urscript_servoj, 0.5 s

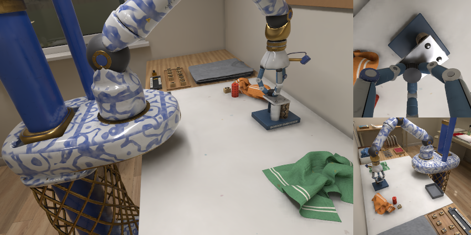R joints 11 49 32 88 -31 52 -172, 578 87 108, 0 -1 -100, -92 -40 0, 25, tips 0 -21 146, 18 10 147, -18 11 147. Torso joints 580. Base. Camera 184 -614 463, 4 87 -49, 98 -12 -13
servoj([0.1945, 0.8575, 0.5509, 1.5407, -0.5472, 0.8989, -3.0011])
rq_move(210)
set_thumb([0.000, -0.021, 0.146])
set_index([0.018, 0.010, 0.147])
set_middle([-0.018, 0.011, 0.147])
set_torso([0.580])
set_base([0.000, 0.000, 0.0000])

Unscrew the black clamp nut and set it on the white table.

servoj([0.2213, 0.8791, 0.5991, 1.5414, -0.5900, 0.9143, -2.9047])
rq_move(195)
set_thumb([0.000, -0.025, 0.146])
set_index([0.022, 0.012, 0.147])
set_middle([-0.022, 0.013, 0.147])
